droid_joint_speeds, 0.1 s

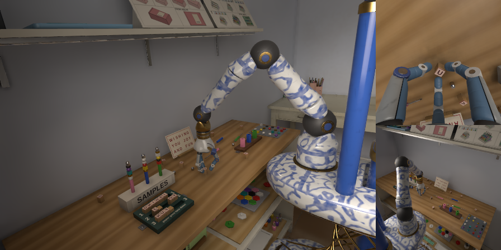R joints -44 33 -19 108 16 41 -17, 449 218 31, 0 1 -100, 84 54 1, 31, tips 0 -23 147, 20 12 147, -20 12 147. Torso joints 476. Base. Camera -116 929 546, 64 -70 -32, -76 -65 -9

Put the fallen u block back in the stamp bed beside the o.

[0.00, 0.00, 0.00, 0.00, 0.00, 0.00, 0.00, 0.90, 0.000, 0.048, 0.000, -0.042, -0.026, 0.000, 0.041, -0.025, 0.000, 0.000, 0.000, 0.000, 0.00]
